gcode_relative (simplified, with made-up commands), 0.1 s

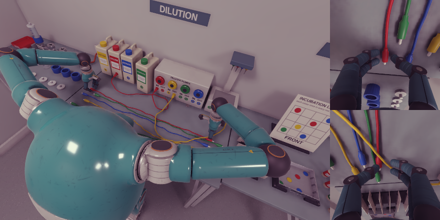R 405 -392 45, 3 -14 -99, 100 1 3, 23, tips 0 -21 145, 12 20 146, -12 19 146. L 406 421 24, 6 12 -99, -100 0 -6, 23, tips 0 21 145, 12 -20 147, -12 -20 146. Base. Camera -150 -293 784, 61 20 -76, 41 -91 8

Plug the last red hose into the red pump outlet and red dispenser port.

T1 G91 G1 X0.0 Y0.0 Z0.0 A0.0 B0.0 C0.0 S23.4
T2 G91 G1 X0.3 Y-0.2 Z-1.9 A0.0 B0.0 C0.0 S23.9
